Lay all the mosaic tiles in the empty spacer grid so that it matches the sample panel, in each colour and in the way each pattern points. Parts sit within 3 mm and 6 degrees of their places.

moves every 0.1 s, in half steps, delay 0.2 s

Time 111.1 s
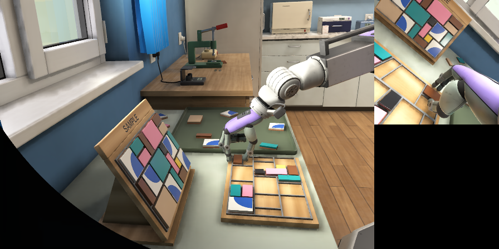C520 R534602458498600499401498513028t515526622i524569623m506569623r492531576l482531569e586548467

R503462558500510500500t500499500i500501500m500501500
R506468592500516500500t500495500i500504500m500504500
R509478613500520500500t500492500i500508500m500508500
R508486628500524500500t500490500i500510500m500510500
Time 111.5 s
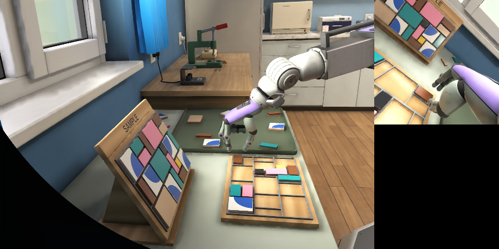C520 R534596464498600499401498516029t515526622i524570623m506570623r492532578l481532570e587542471

R510490636500526500500t500489500i500511500m500511500
R510494639501526498500t500491500i500508500m500509500
R510496639501524498500m500505500
R509498641501524498500
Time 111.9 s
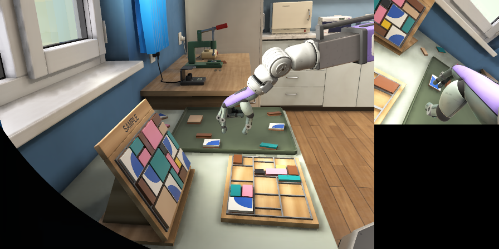C520 R535593485498600499404499529047t515517622i524579623m506579623r492531578l481532570e589539489

R510500639503526500500
R510502639503526500500
R510504639503526500500
R509506638503526500500
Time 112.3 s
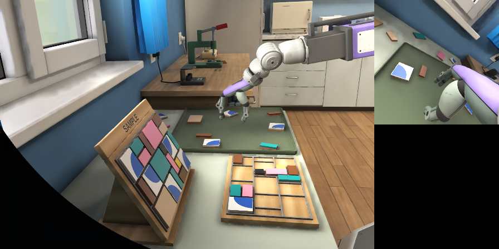C520 R537592518499600499412500548060t515510622i524585623m506585623r492531578l481532570e589539509

R510510636503524500500
R508512628500522500500
R506514617500520500500
R506516589503518500500
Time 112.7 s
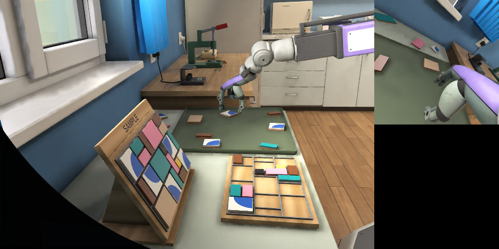C520 R539594546500600499422500563060t515510622i524585623m506585623r492531578l481532570e588540528

R505516567503514500500
R503514541
R502512521502504501500
R503506507
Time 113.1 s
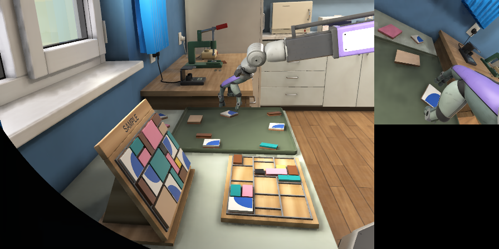C520 R540597565500600499431501572060t515510622i524585623m506585623r492531578l481532570e586543542

hold
hold
hold
hold
hold
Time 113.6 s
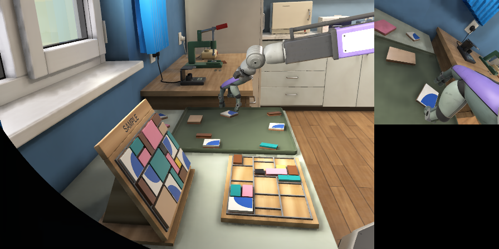C520 R540599568500600500432500573060t515510622i524585623m506585623r492531578l481532570e586545544

R500514500
R500528500
R500530500
R503520500
R503508500
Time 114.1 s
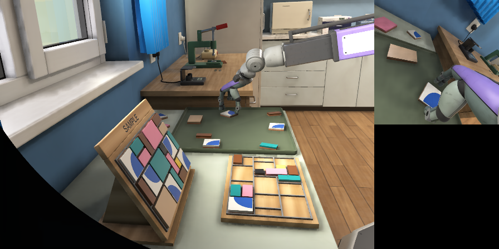C520 R540603568500600500432500573060t515510622i524585623m506585623r492531578l481532570e585547544

R502502501
hold
Rt500504500m500496500
Rt500507500i500496500m500493500
Rt500510500i500493500m500495500
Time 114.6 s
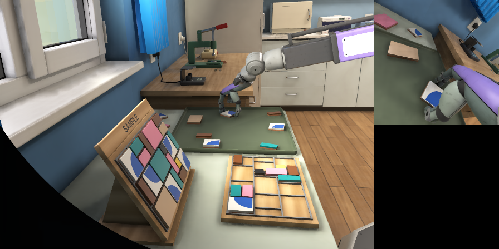C520 R540605568500600500432500573060t515510622i524585623m506585623r492531578l481532570e585550544

Rt500508500i500492500m500495500
Rt500501500i500504500m500499500
Rt500500499i500504500m500496499r500500499l501500500
Rt500505499i500501500m500494499r500499496l501499497
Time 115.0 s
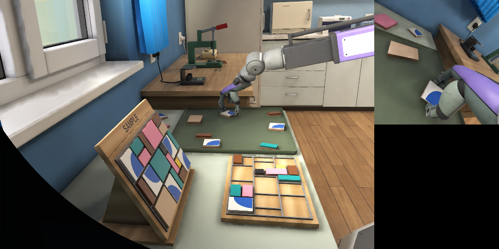C520 R540605568500600500432500573048t515516622i524580623m506580623r492531578l481532570e585550544

Rt501508498i500496500m500493498l502499496
Rt501509499r500499496
R503496500t500510499i500496500m500492499r500499496l502500496
Rr500499496l502500496
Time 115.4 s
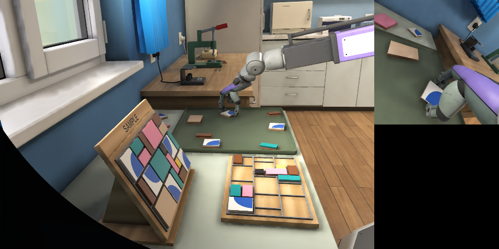C520 R540605568500600500432500573049t515516622i524581624m506578623r492531575l482531568e585550544

R500494500r500499496l501499496
R500494500t500510498r500499496l501499496
R502492501m500491498r500499496l500499496
R502486501i499497500r500499496
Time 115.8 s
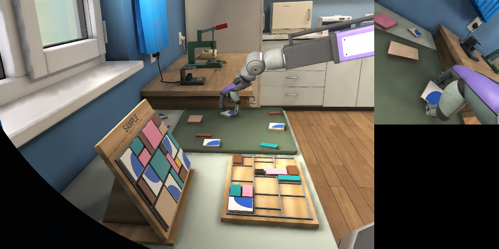C520 R540605568500600500432500573047t516517622i524580624m506578623r492530572l484531563e585549544

R502478501t499510498r500499496l500501498
R502472501
R502468501r500500497l500501499
R502474501
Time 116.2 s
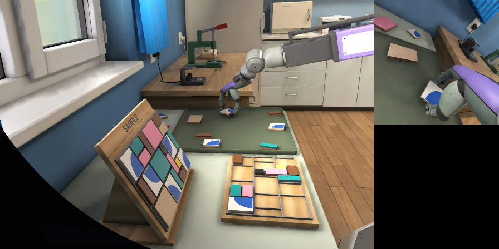C520 R540603568500600500432500573047t516517622i523579624m506578623r492528568l483530559e585547544

R501486498
Rr500501497
hold
R502498501
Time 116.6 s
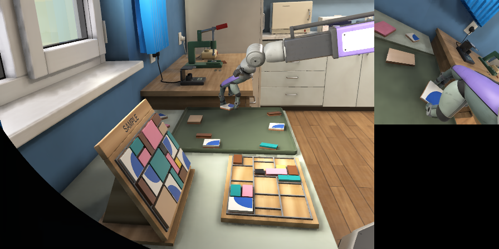C520 R540598568500600500432500573047t515517622i523579624m506578623r492528565l483531557e586543544

R503494495500498500500
R506486485
R509482462500494500500
R513482439500490500500
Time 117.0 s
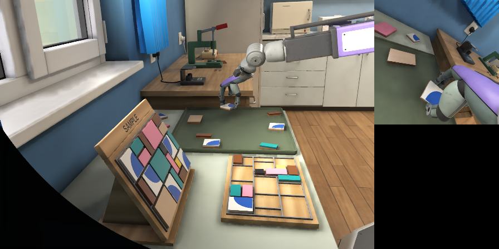C520 R540597567500600500431500573047t515517622i523579624m506578623r492529564l483531557e586543543

R518484415500484500500
R524486395500482500500
R528488376498478499500
R531490365498476499500
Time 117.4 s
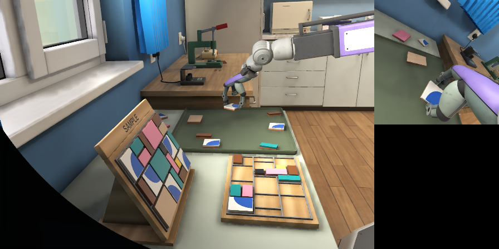C520 R542594556500600501427499568047t515517622i523579624m506578623r492529564l483531557e590540535

R530492362498476499500
R528496361498476499500
R528498361498476499500
R530500360498476499500
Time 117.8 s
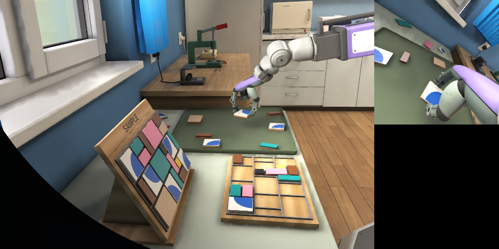C520 R549592526500600501416500554047t515517622i523579624m506578623r492529564l483531557e599538515

R530502362498476499500
R531504361498476499500
R531504361497476500500
R530506362497476500500
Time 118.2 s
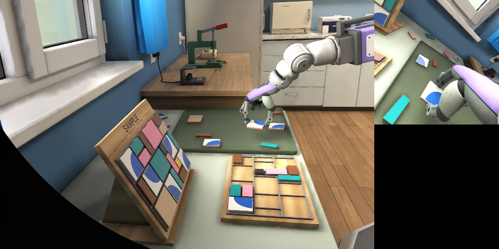C520 R555593500500600501409500541047t515517622i523579624m506578623r492529564l483531557e606538495

R528510369498476499500
R527514377498478499500
R522516398498482499500
R517516424498486499500i501498499
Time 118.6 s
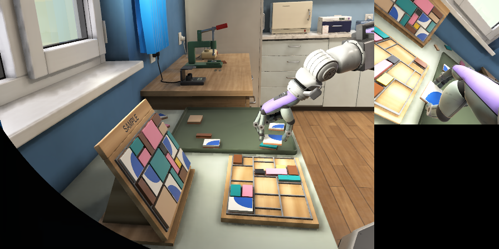C520 R562595469500600502403500523047t515517622i523579624m506578623r492529564l483531557e613540476

R511516446497490500500
R505514472
R502510490498498499500
hold
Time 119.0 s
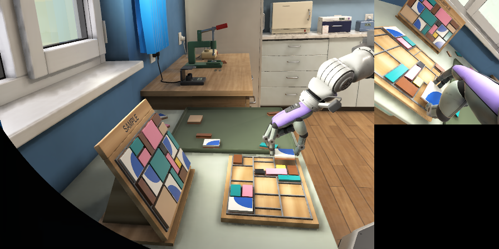C520 R565598454500600502401500514047t515517622i524579623m506578623r492529564l483531557e615543465

hold
hold
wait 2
R502504501507498505500
R501508498514496508500
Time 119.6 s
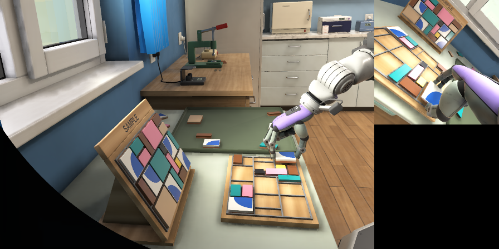C520 R565599453501600501401500513047t515517622i524579623m506578623r492529564l483531557e615544464

R501510498513496506500
R502508501
R502504501
R503500500t501511498
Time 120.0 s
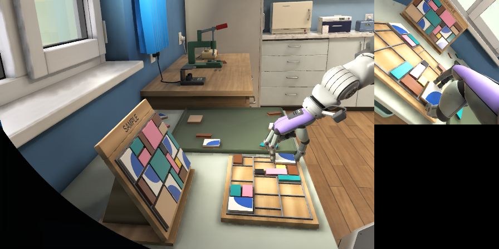C520 R565601453497600508401496511047t515517622i524579623m506578623r492529564l483531557e617546461

R503500500495500497500
R500502503490500493500
R499500504492500494500
R499498504t501508499m499493499
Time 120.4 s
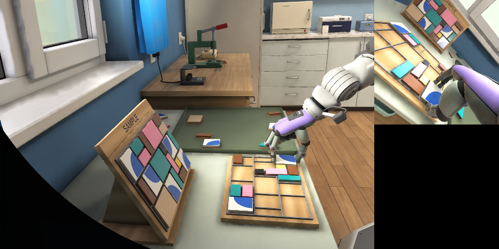C520 R566602453497600507401497511047t515517622i524579623m506578623r492529564l483531557e617547461

Rt500503500i500499500m500498500r500500499
Rt499500500i500501500m500501500r500500499
Rt499500500r499500500
Rt500499500i500501500m500501500r499500500
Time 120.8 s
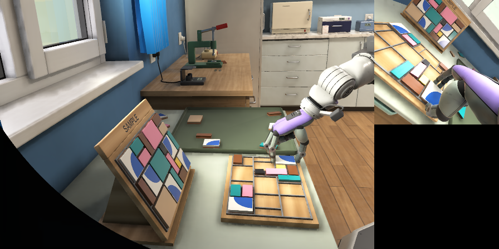C520 R565602453500600504401500511048t516516622i524580623m506578624r493529564l483531557e615546463

Ri500501500m500501500r500500499
Rt500497500i500503500m500503500r500500499
hold
Rm500503500r500500503l500500504
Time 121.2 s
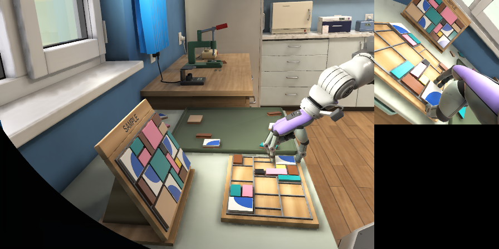C520 R565602453500600504401500511051t515515622i524581623m506580623r492529564l483531557e615546463

Rl500500505
Rr499501509l500500505
Rl500501508
Rm500500499r499501504l500501504
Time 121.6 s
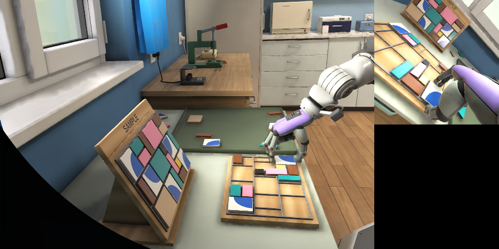C520 R565602453500600504401500511056t515512622i524583623m506583623r492529567l482531560e615546463

Rr500502504l500501505
Rr500501503
Rr500501503
R502486501r500500502l500501502
R499472504l500501502
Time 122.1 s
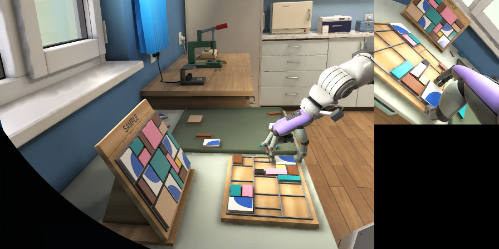C520 R565602453500600504401500511056t515512622i524583623m506583623r492531575l482532566e615546463

R488464524
R474464548t500499500i500501500m500501500l500500502
R460470572t500497500i500502500m500502500l500500501
R450478589497502500500l500500501
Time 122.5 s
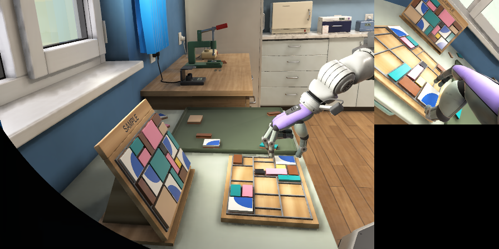C520 R565599453500600504401500511056t515512622i524583623m506583623r492531578l482533569e615543464

R443486602
R441490610
R438492613
R436494616
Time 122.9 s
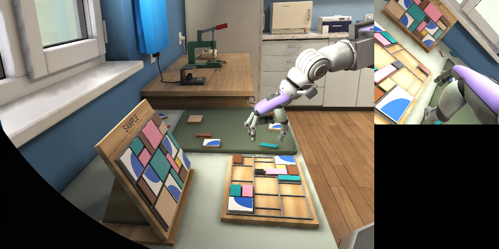C520 R554593472500600502401500512060t515509622i524585623m506585622r492531578l482532570e606539478

R436496616499502502500
R435498618
R436500616
R436500619
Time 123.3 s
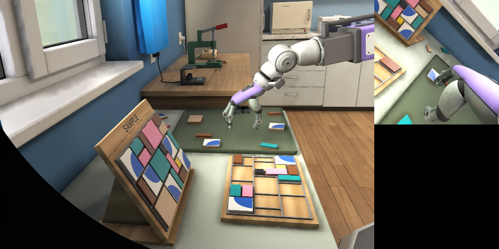C520 R541592495500600502401500512061t515509622i524585623m506585622r492531578l482532570e593538497

R436502616
R436504616499502502500
R435508618
R437510615
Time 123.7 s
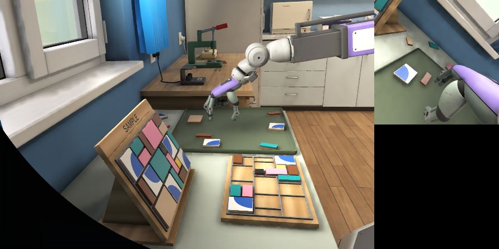C520 R528593516500600501401500513061t515509622i524585623m506585622r492531578l482532570e580539517

R443512606
R448512595
R459514576500502500500
R471514555
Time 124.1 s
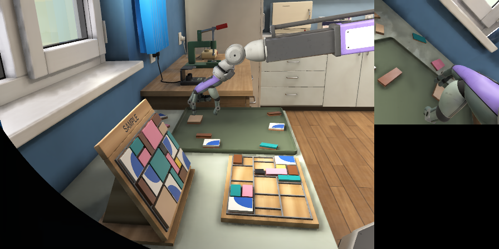C520 R513595542500600500401500513061t515509622i524585623m506585622r492531578l482532570e566541537

R484512533
R494508515500500503500
R499504504
hold
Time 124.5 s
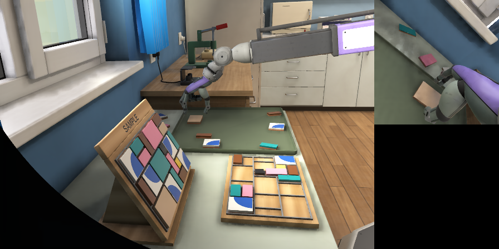C520 R506598554501600500401501514061t515509622i524585623m506585622r492531578l482532570e558544548

hold
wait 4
R501498498
hold
hold
